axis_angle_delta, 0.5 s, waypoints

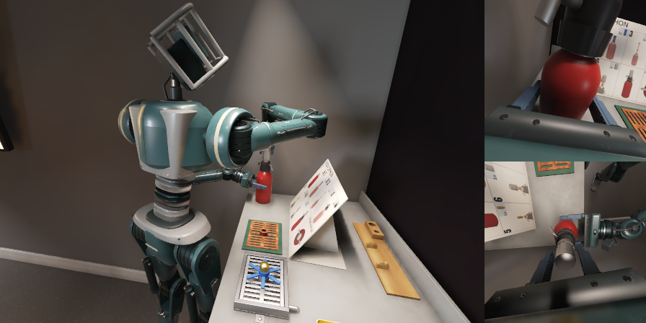R 482 -125 274, 0 0 -100, -51 86 0, 44. L 486 -129 99, 36 -92 -18, -93 -36 0, 83. Base. Camera -500 -574 573, 81 49 -31, 52 -85 4

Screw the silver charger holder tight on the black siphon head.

right position: -0.1 0.1 0.0; rotation: 0.00 0.00 1.00 10.3; gripper: 2.7
left position: 0.0 0.0 0.0; rotation: -0.57 -0.82 0.00 0.2; gripper: 7.3
base: 0.0 0.0 0.0
